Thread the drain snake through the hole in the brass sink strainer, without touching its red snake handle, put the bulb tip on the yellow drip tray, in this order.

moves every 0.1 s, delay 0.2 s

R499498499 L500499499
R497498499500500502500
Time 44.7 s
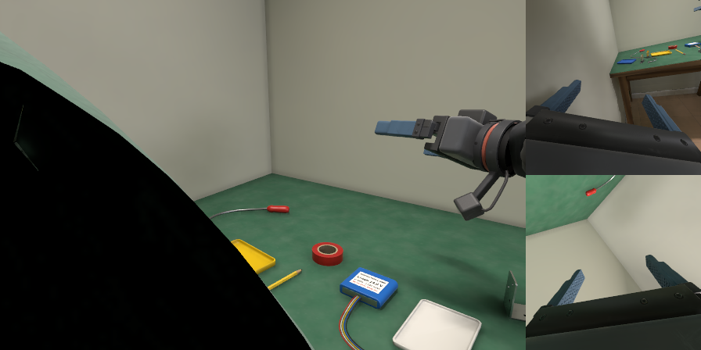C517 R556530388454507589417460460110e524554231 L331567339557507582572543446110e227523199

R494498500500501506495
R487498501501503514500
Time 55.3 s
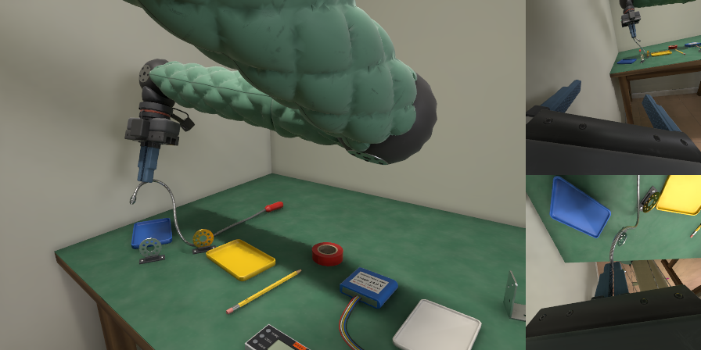C517 R434556423482592466589500453005e536515354 L331567339557507582572543446110e227523198

R495540514501492500500
R511535516501494500500
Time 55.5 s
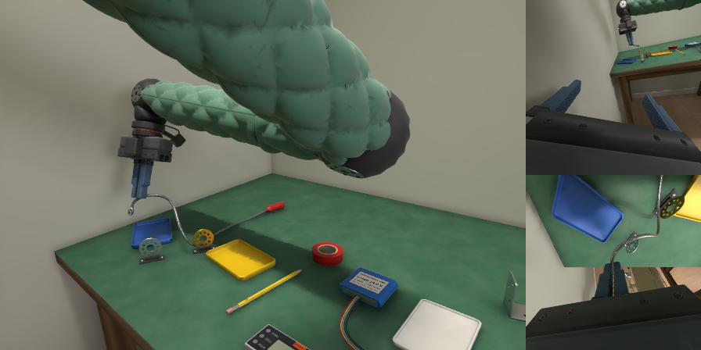C517 R429566425484592465591500459005e530520356 L331567339557507582572543446110e227523198

R527526518500496500500
R539520519498496500500
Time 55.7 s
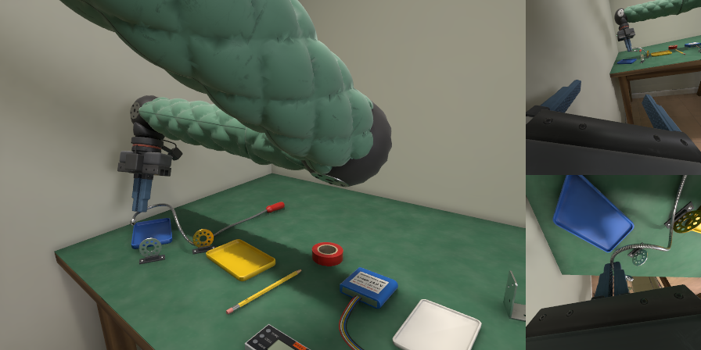C517 R429574428486593465593500464005e526523358 L331567339557507582572543446110e227523198

R545511519497497501500
R546505517496499502500
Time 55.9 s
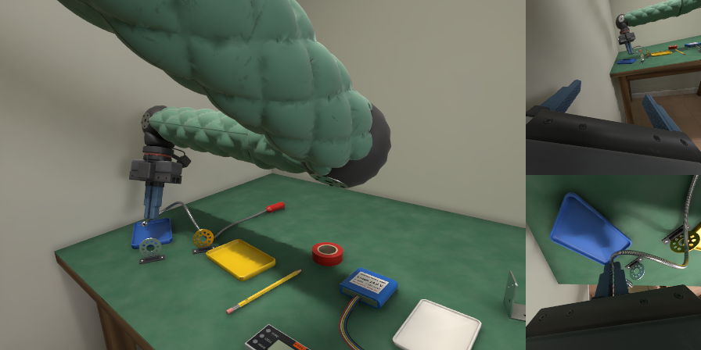C517 R435580432487592464594500467005e526523358 L331567338557507582572543446110e227523198

R544502516496500501500
R542501514495499501500e505490504
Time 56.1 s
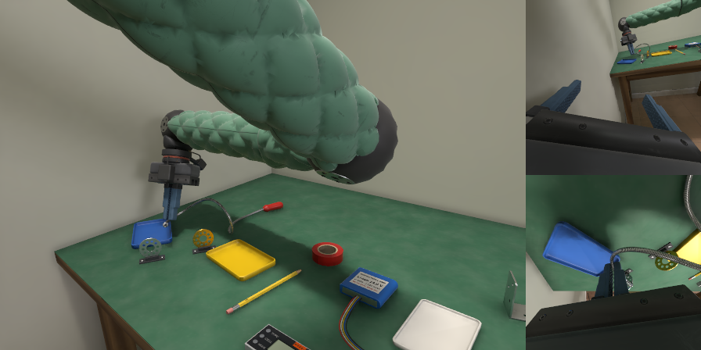C517 R444582436487591461595500469005e527522357 L331567338557507582572543446110e227523198

R533501506
R522502497498499501500
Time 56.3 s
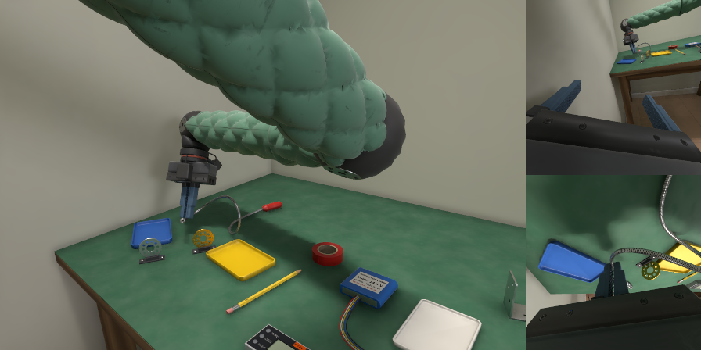C517 R453583439486590458595500469005e529520357 L331567338557507582572543446110e227523198

R512502493499500500500
R505500495
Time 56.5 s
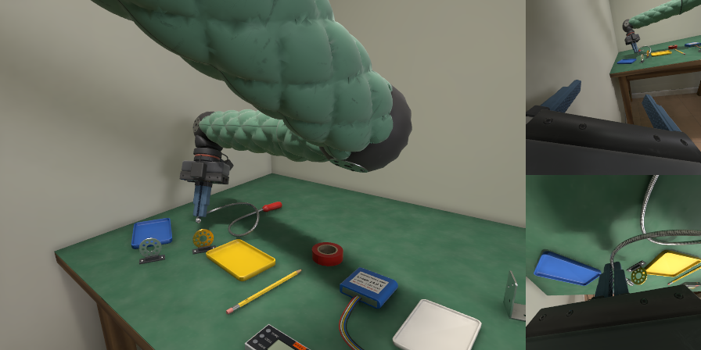C517 R459583440486589456595500469005e531518357 L331567339557507582572543446110e227523198

R500498497
R499499498
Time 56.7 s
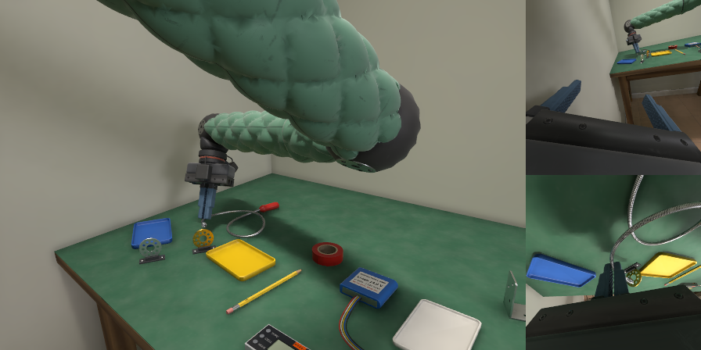C517 R462584439485588455595500469005e533518356 L331567338557507582572543446110e227523198

hold
hold
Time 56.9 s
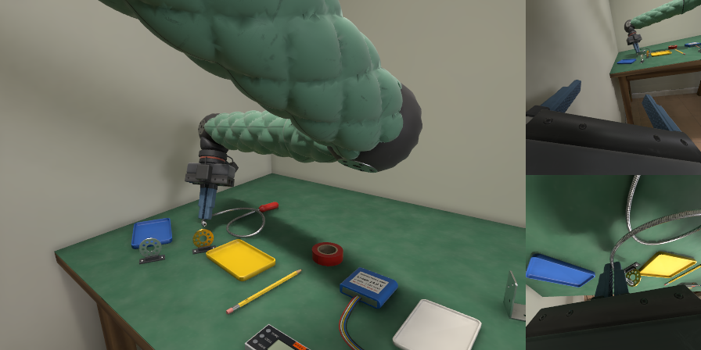C517 R462584439486588455595500469005e533517355 L331567338557507582572543446110e227523198

hold
hold
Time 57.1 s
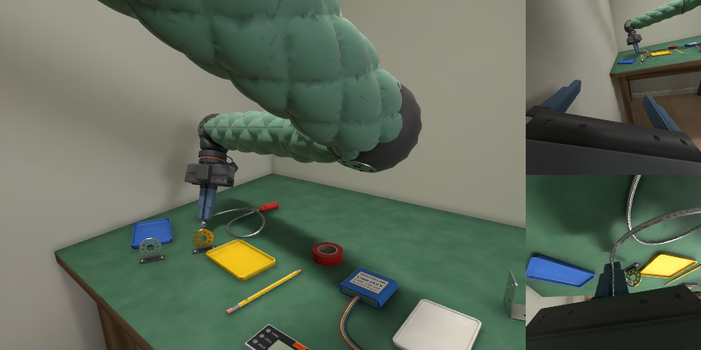C517 R461584439486588455595500469005e533518355 L331567339557507582572543446110e227523198

hold
hold
R499498499
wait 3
